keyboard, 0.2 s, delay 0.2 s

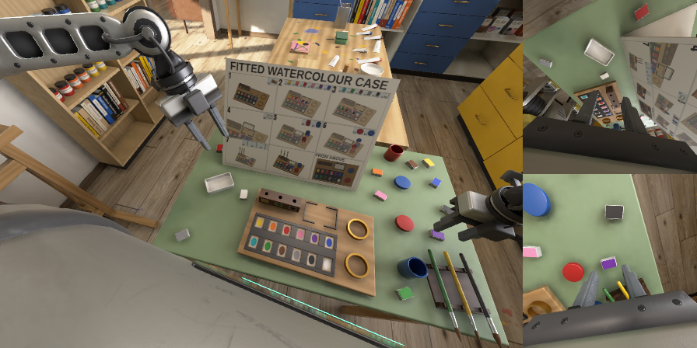R 451 455 144, 0 100 -1, 91 0 -42, 42. L -107 320 316, 33 93 -16, 73 -14 67, 42. Base. Head 20 56. Camera 509, 0 83 56, 100 0 0

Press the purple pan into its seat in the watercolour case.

R> f1 L> a16 f22 w42 k4 q12 l2
